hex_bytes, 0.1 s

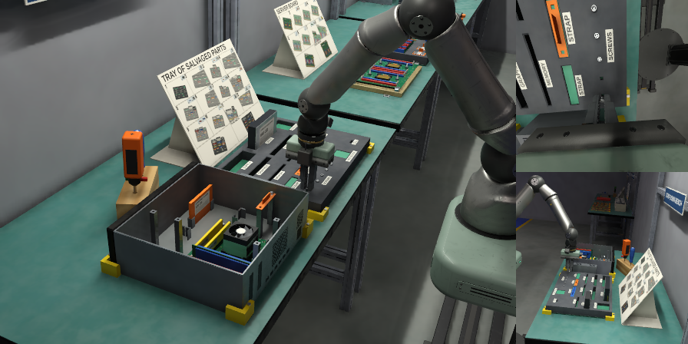R 149 731 1257, 0 100 0, 90 0 -44, 8. Base. Camera 800, 2 49 87, 100 -3 0

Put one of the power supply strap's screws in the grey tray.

80B80B829800800800FFF800800800
